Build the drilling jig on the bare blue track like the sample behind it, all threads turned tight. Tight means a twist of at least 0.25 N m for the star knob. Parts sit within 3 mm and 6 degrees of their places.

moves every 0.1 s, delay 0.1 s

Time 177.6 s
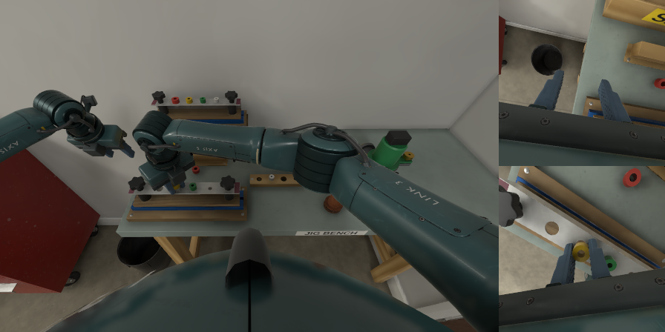C548 R451615334489599512571500570020e529557306 L407609361500594535600500499051e376557273 E500549

hold
R499508500
R499510500
R499513500
R499515500
R500518500
R499520500
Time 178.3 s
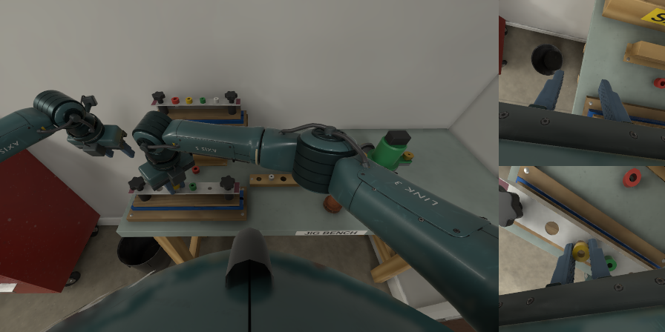C548 R450615334489599512571499570020e528557306 L407608361500594535600500499051e376557273 E500549

R499501501
hold
hold
hold
hold
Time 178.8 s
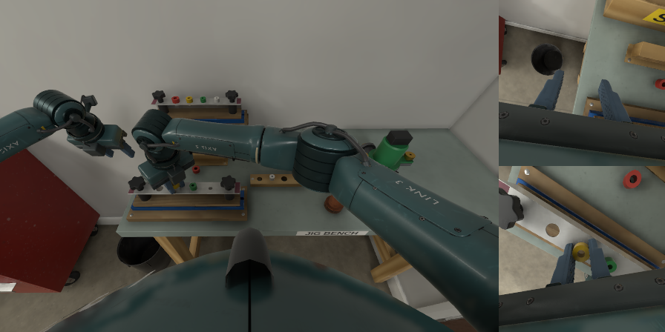C548 R451615334489599512571500570020e529557305 L407609361500594535600500499051e376557273 E500549

hold
R501500499
R501499499
hold
hold
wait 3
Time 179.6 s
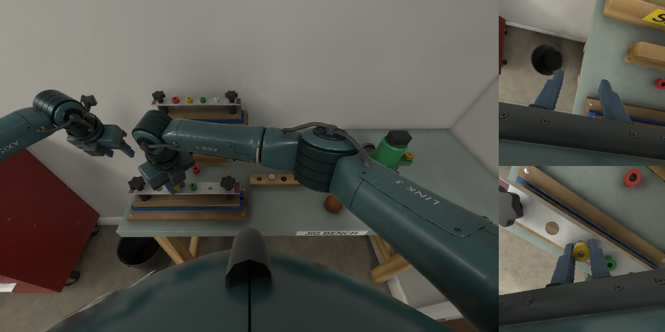C548 R451614334489599512571499570020e529557305 L407609361500594535600500499051e376557273 E500549

R500499500
R500498500
hold
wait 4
R500497500
R500493500
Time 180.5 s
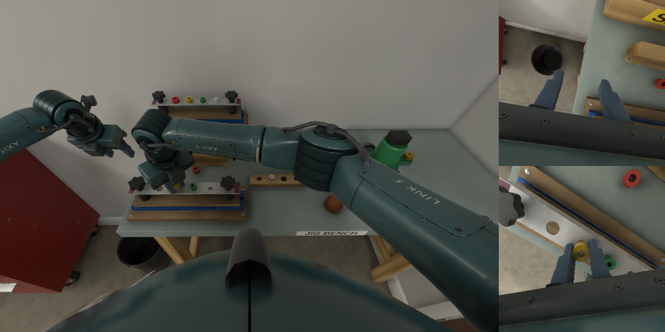C548 R451614334489599512571499570020e529557306 L407609361500594535600500499051e376557273 E500549

hold
hold
R500500499
hold
R500500500
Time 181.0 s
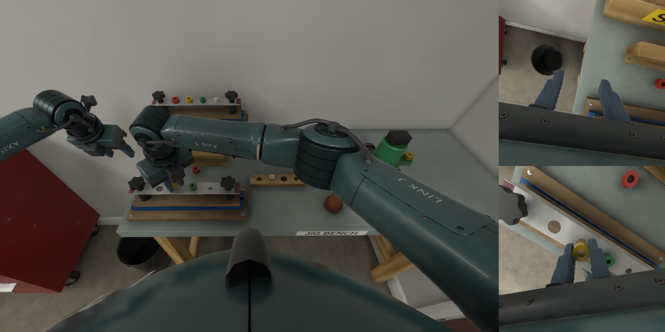C548 R451612333489599512571500570020e529556306 L407609361500594535600500499051e376557273 E500549

R499503501501500500500
R499505501
R499506500
R499505500
R499506500
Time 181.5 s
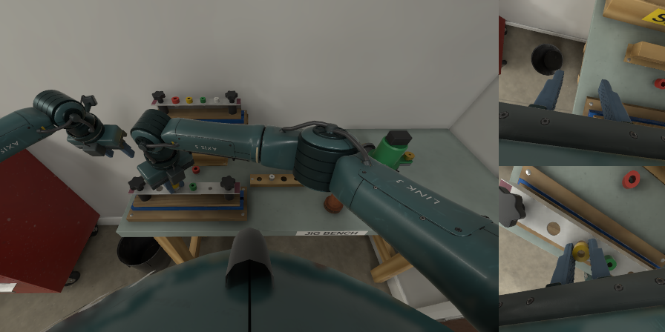C548 R450614334489599513571499570020e529557306 L407609361500594535600500499051e376557273 E500549

R500505500
R500500500
hold
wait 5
R501501500
R501503500
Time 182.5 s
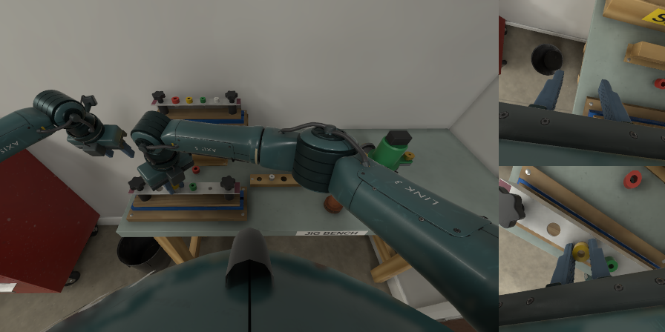C548 R450615334489599513571499570020e528557305 L407609361500594535600500499051e376557273 E500549

R501504500
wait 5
R501504499
R500504499
R500504500
R500504501
R500503501
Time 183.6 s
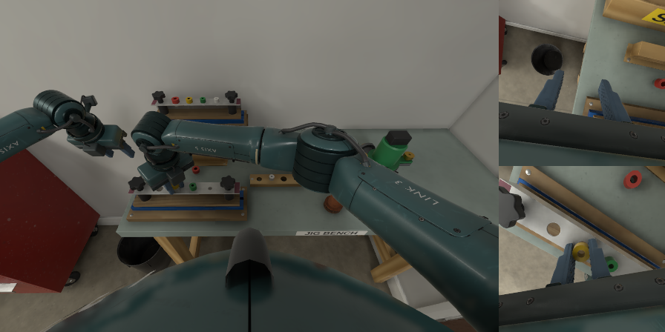C548 R450615334489599513571499570020e528557305 L407609361500594535600500499051e376557273 E500549

hold
R501503501
R502504502
R502504501
hold
R503503500
R503504500
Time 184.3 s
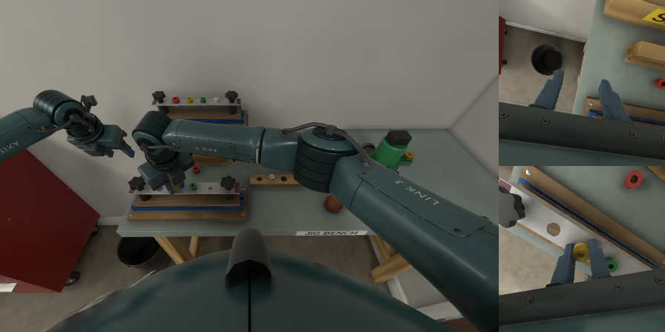C548 R450615334488598513571499570020e529557306 L407609361500594535600500499051e376557273 E500549

R502504499
R501504499
R500504499
R499504498
hold
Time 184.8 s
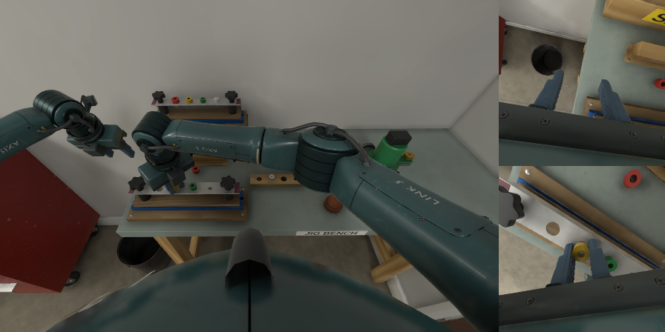C548 R450615334489598513571499570020e529557306 L407609361500594535600500499051e376557273 E500549

R497504498
R496504499
R496503499
R497503500
R498503502
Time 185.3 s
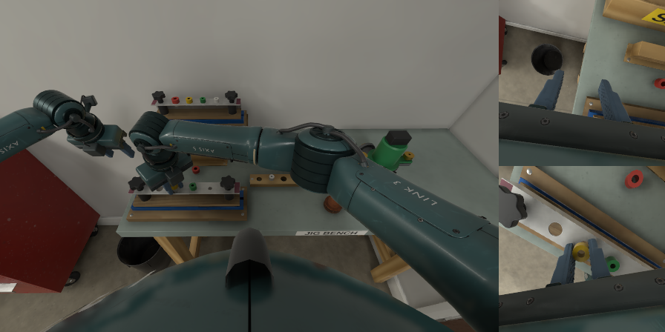C548 R450615334489599513571499570020e528557305 L407609361500594535600500499051e376557273 E500549

R499504503
R500503504
hold
R500503504
R501504504
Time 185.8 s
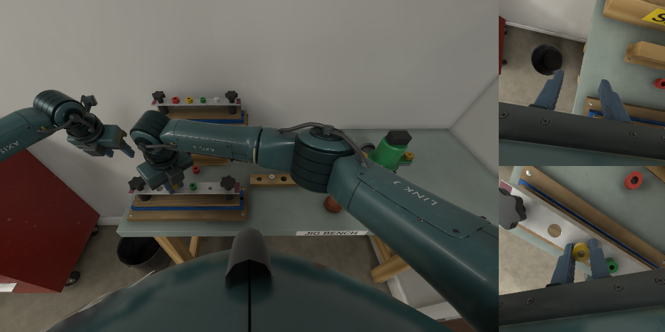C548 R450615334489599512571499570020e527557305 L407608361500594535600500499051e376557273 E500549

R503504502
R504503502
R504504501
R505504501
R505504500
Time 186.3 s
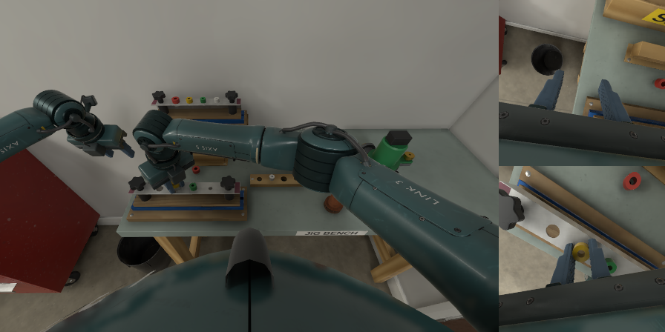C548 R450615334488598513571500570020e529557306 L407609361500594535600500499051e376557273 E500549

R504504499
R503504498
R502504497
R501504497
R500504497
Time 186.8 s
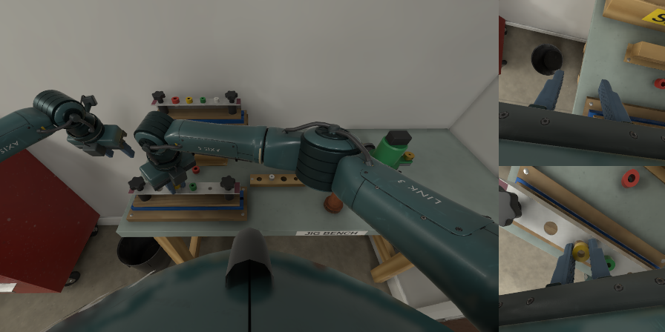C548 R451615334488598513571499570020e530557306 L407609361500594535600500499051e376557273 E500549

R499504497
R498504496
R497504496
R497504497
R497504499
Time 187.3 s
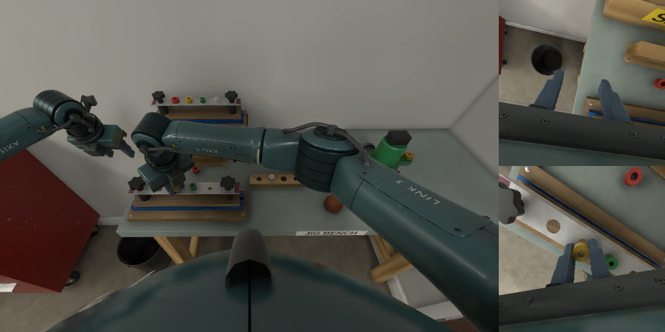C548 R450615333489598513571499570020e529557306 L407609361500594535600500499051e376557273 E500549

hold
R498503501500500500500
R498504501
R498504501
R499503502
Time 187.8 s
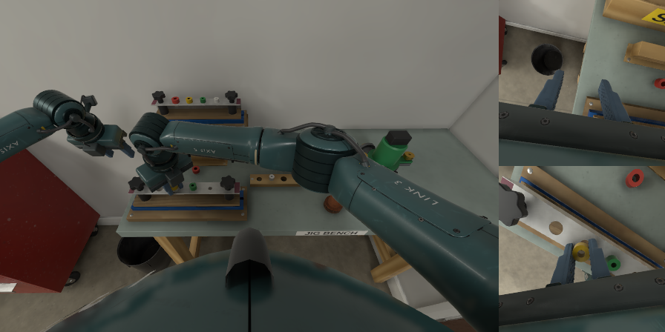C548 R450615333489598513571499570020e528557305 L407608361500594535600500499051e376557273 E500549

hold
R498504503
R498504504
R497503504
R497503505
